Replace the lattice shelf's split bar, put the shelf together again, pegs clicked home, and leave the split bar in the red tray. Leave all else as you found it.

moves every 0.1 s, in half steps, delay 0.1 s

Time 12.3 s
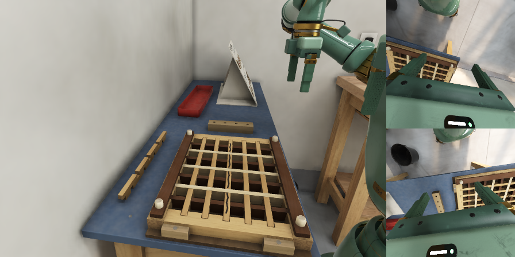C525 R574542415500600500491500400110e592500484 L575537333499600501491501400110e581510266

hold
B500501506
B501504520
B503508537
R500498494 L500500494 B504511551
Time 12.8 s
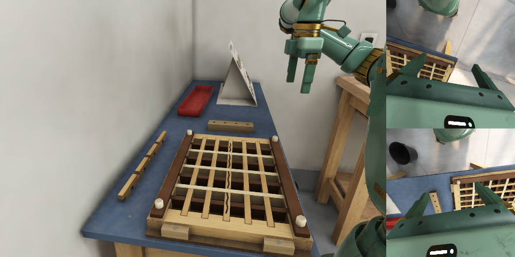C525 R571542408499600500497500400110e585500478 L577537327499600500497500400110e587510260

L500500496 B504512559
B504512559
B503510551
R502500502 B502507537
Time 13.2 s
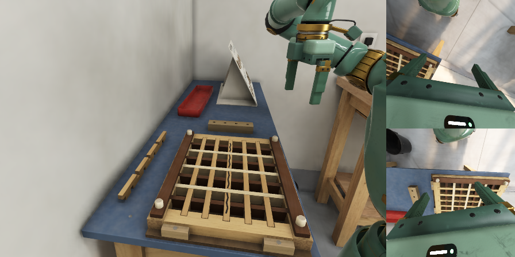C525 R565542386500600500514501401110e567500457 L585537307499600501514501401110e606510243

B502504519
hold
hold
hold
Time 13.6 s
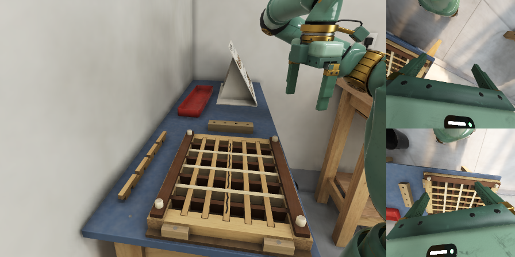C525 R564542382500600500517500401110e564500453 L586537303499600501517501401110e610510240

hold
hold
hold
E494500
E473498
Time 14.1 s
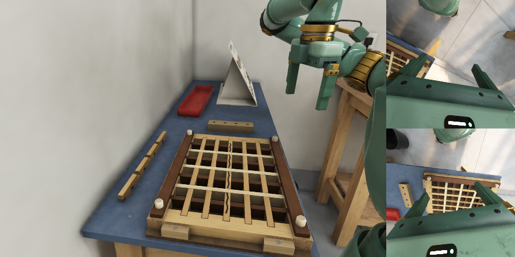C525 R564542382500600500517500401110e564500453 L586537303499600501517501401110e610510240

E442495
E415492
E405492
E418493
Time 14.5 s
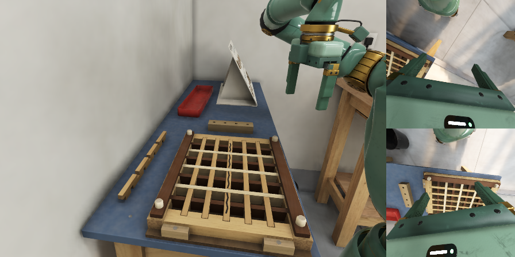C525 R564542382500600500517500401110e564500453 L586537303499600501517501401110e610510240

E448496
hold
hold
hold
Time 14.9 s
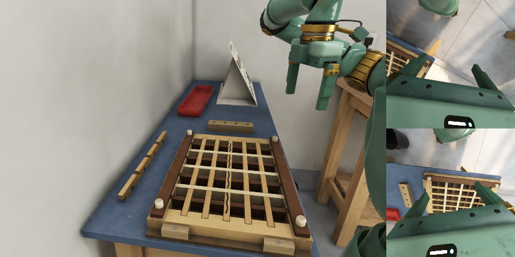C525 R564542382500600500517500401110e564500453 L586537303499600501517501401110e610510240

hold
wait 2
R498504490500508500496
R495510477500518500487
R489516463500526500500
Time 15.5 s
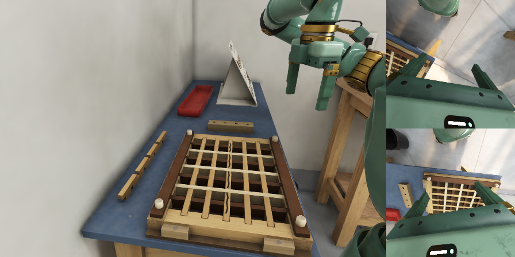C525 R564543380500600500513500401097e563500451 L587537303499600501517501401110e610510240

R487522454500532500492
R484524450500536500500
R484522450500538500492
R486522450498538500500
